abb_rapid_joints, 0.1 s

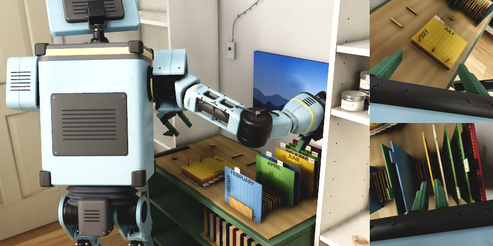R joints -48 46 78 84 -83 93 94, 95 -706 197, 32 27 -91, 63 -78 -1, 12. L joints 82 -6 -86 74 -85 54 -44, 356 -246 176, -30 -65 -70, -91 41 1, 110. Torso joints 477. Base. Camera -1315 -407 817, 94 8 -34, 8 -100 -4
T_ROB_R: MoveAbsJ [-48.2,46.0,77.7,83.9,-82.7,93.2,93.9], vmax, fine, tool0;
T_ROB_R: g_MoveTo 12.2;
T_ROB_L: MoveAbsJ [82.5,-6.1,-85.6,74.4,-84.8,54.1,-44.4], vmax, fine, tool0;
T_ROB_L: g_MoveTo 110.0;
Set_torso [477.0];
Set_base [0.0,0.0,0.0];

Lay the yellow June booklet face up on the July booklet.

T_ROB_R: MoveAbsJ [-48.3,45.9,77.4,84.0,-83.2,92.3,93.7], vmax, fine, tool0;
T_ROB_L: MoveAbsJ [82.3,-6.2,-85.6,74.2,-84.7,54.1,-44.6], vmax, fine, tool0;
Set_torso [477.9];
Set_base [-0.1,0.0,0.0];
